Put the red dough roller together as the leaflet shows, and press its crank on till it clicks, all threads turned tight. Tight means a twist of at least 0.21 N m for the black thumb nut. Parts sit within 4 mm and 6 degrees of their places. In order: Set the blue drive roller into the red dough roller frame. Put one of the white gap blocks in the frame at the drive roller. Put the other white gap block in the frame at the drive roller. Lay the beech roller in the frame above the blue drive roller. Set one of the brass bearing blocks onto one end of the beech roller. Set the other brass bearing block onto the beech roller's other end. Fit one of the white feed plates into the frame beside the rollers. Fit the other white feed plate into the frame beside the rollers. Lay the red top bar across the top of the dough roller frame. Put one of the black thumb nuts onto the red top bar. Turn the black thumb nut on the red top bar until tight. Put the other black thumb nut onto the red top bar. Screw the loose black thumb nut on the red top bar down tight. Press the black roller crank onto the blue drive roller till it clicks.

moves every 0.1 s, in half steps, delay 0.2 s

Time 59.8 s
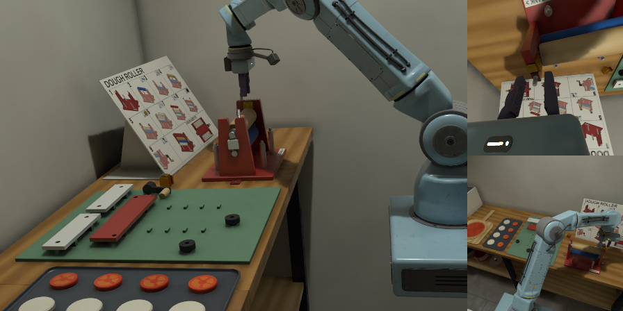C516 R497572634498600502477501403032e538509564

R419516430498512499500e459522459
R417530429500514500500
R420540428500516500500
R419550430498516499500
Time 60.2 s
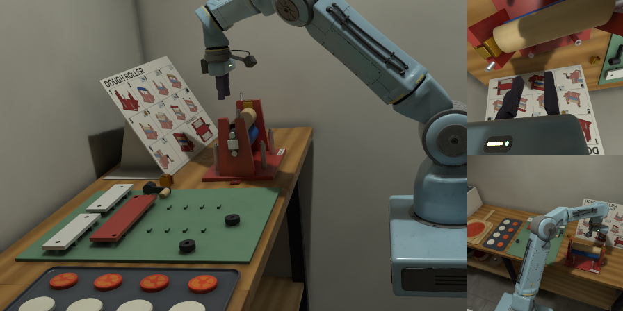C516 R482572621499600501470501405035e532511557

R422554433498514499500
R424558432501514498500
R422558431500516500500
R422558433500514500500e455560468
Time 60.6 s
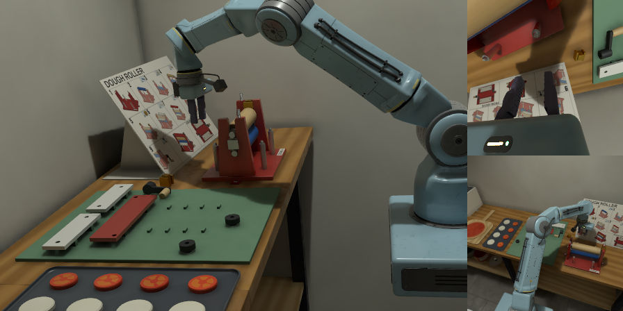C516 R464583605499600501459501409035e522519549

R429552440500512500500e458560472
R438548446500508500500
R462542467500506500500
R483536484
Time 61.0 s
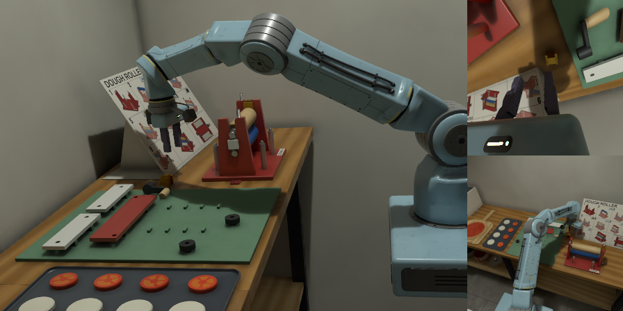C516 R446596590500600501449501414035e511535542

R493518495
hold
R500500500
hold
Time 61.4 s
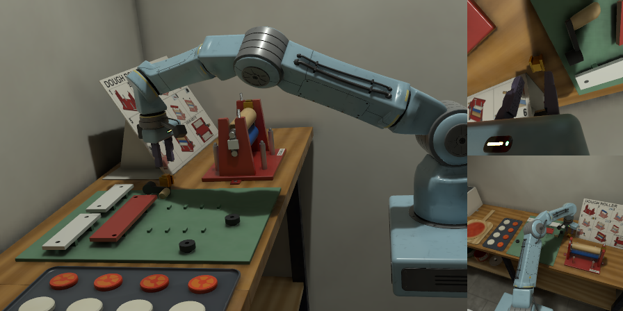C516 R443601588500600501448501415035e509538541

R500504500
R502522501
R503540503
R501546503
R503542503499500502500
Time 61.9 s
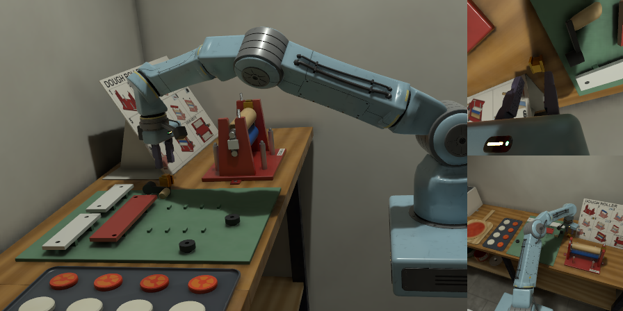C516 R444603588500600501448501415035e509538541

R501524503
hold
R500500500
R500500500500500500481
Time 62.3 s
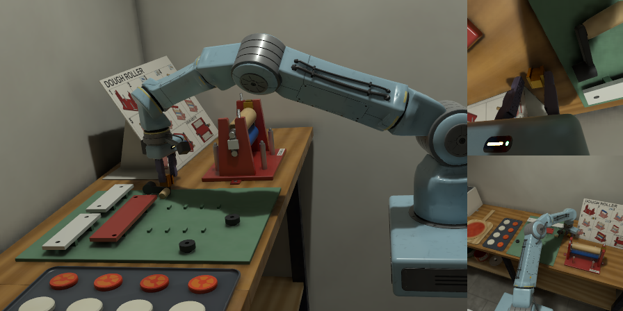C516 R444612588499600501448500414035e507541541

hold
hold
hold
hold
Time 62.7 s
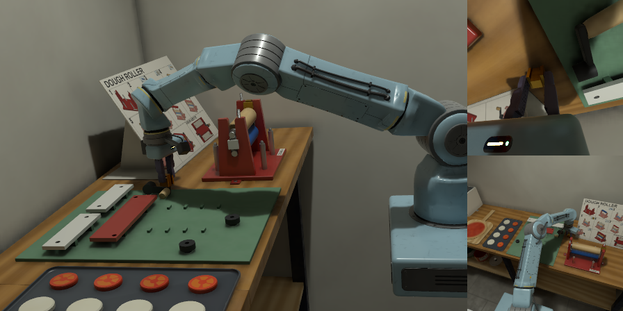C516 R444612588499600501448500414025e507541541

hold
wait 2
R503480499
R506460500
R522438500500496500500
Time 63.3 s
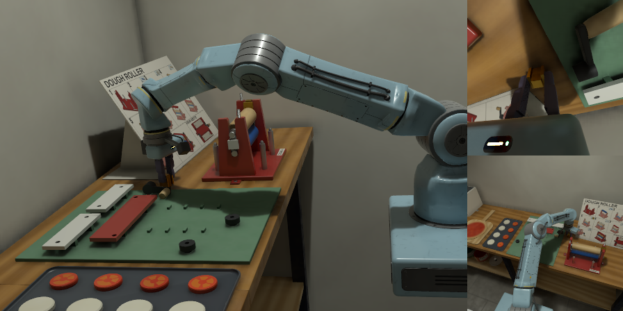C516 R444612588499600501448500414024e507541541

R541424500500490500500e532442485
R559414498500486500500
R566414497501484498500
R570414499501482498500
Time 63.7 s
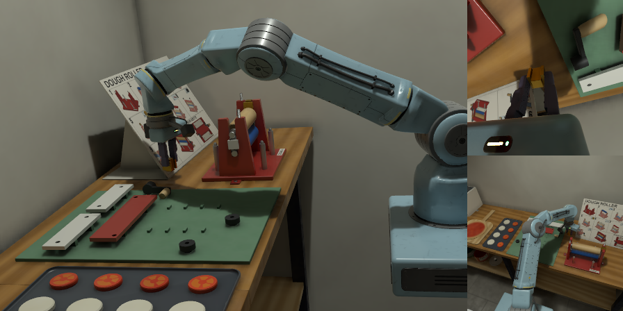C516 R449599588499600501451500413024e512532539

R572414499500482500500
R574416500500480500500
R576424499501480498500
R584440500501484498500e572438489
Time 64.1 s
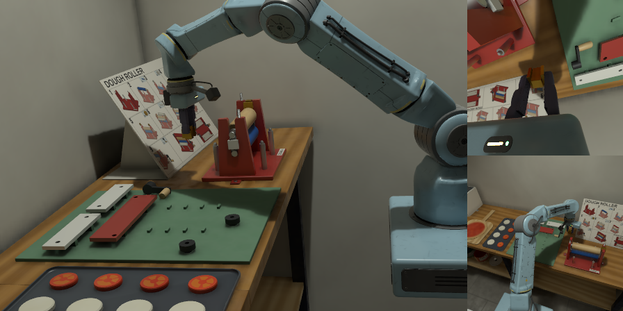C516 R464580588499600501463500407024e526514536

R589460500500486500500e572446489
R574484500500490500500e559460494
R550504499501494498500
R526520500
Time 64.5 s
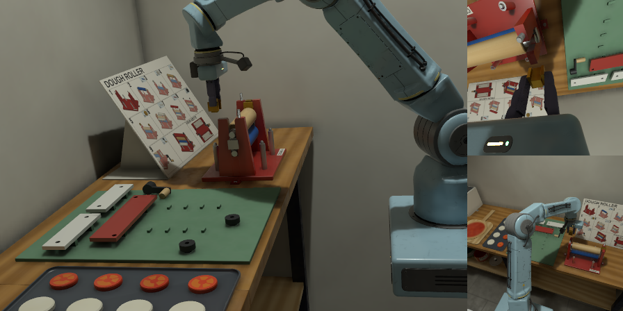C516 R485567588499600501476500403024e545499534

R509526499500498500500
R500520500
hold
hold
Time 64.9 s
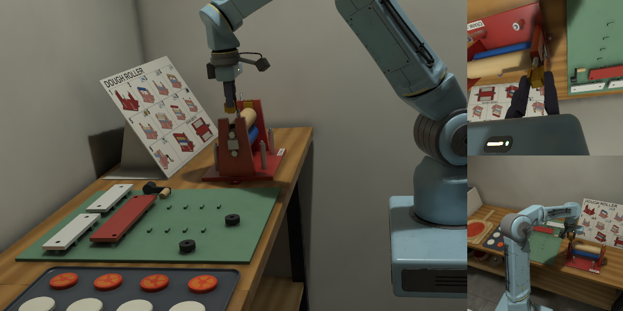C516 R490571588500600501479501402024e547498534

R500498500
R500500500
R499504502
R499508502
R500510500
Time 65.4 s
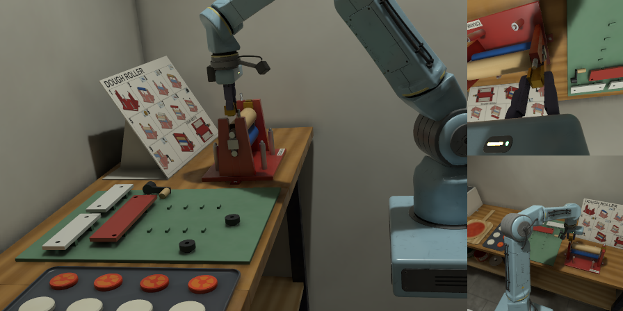C516 R489572588499600501479501402024e546498534

R500510500
R500510500
R500508500
R500504500
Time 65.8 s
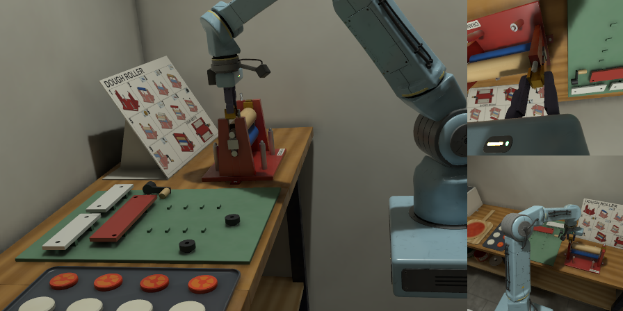C516 R489574588499600501479501402024e545498534

R500502500
hold
hold
R500512500
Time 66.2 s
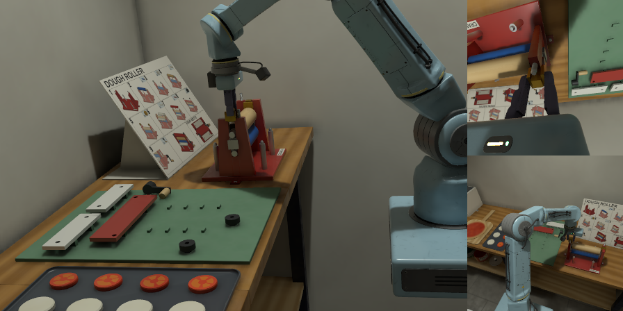C516 R489575588499600501479501402024e545499534

R500526500
R500528500
R500520500
R500510500
